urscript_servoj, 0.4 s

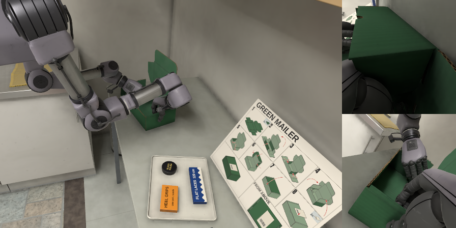R joints 12 -7 92 39 -100 -80, 442 -92 54, 0 14 -99, 0 99 14, 21, tips 17 32 126, 22 62 123, 5 73 126, -12 43 55, -28 40 51. L joints -8 -10 101 39 -52 -126, 484 109 24, 80 4 -60, -4 100 1, 0, tips 16 -39 123, 21 -53 125, 5 -51 126, -12 -43 55, -28 -40 51. Torso joints 596. Base. Camera -20 -855 722, 46 66 -59, 85 -53 7
servoj([0.2028, -0.1198, 1.6131, 0.6841, -1.7436, -1.3983]) # right
rq_move(200) # right
set_thumb([0.017, 0.032, 0.126]) # right
set_index([0.022, 0.062, 0.123]) # right
set_middle([0.005, 0.073, 0.126]) # right
set_ring([-0.012, 0.043, 0.055]) # right
set_little([-0.028, 0.040, 0.051]) # right
servoj([-0.1396, -0.1812, 1.7562, 0.6779, -0.9035, -2.1948]) # left
rq_move(255) # left
set_thumb([0.016, -0.039, 0.123]) # left
set_index([0.021, -0.053, 0.125]) # left
set_middle([0.005, -0.051, 0.126]) # left
set_ring([-0.012, -0.043, 0.055]) # left
set_little([-0.028, -0.040, 0.051]) # left
set_torso([0.596])
set_base([0.000, 0.000, 0.0000])

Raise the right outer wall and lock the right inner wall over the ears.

servoj([0.1997, -0.1204, 1.6108, 0.6862, -1.7406, -1.4005]) # right
rq_move(240) # right
set_thumb([0.020, 0.049, 0.120]) # right
set_index([0.021, 0.047, 0.116]) # right
set_middle([0.005, 0.068, 0.126]) # right
set_ring([-0.012, 0.042, 0.056]) # right
set_little([-0.027, 0.039, 0.051]) # right
servoj([-0.1436, -0.1742, 1.7454, 0.7040, -0.8900, -2.2192]) # left
set_thumb([0.018, -0.056, 0.116]) # left
set_index([0.020, -0.044, 0.122]) # left
set_middle([0.005, -0.044, 0.122]) # left
set_ring([-0.012, -0.042, 0.056]) # left
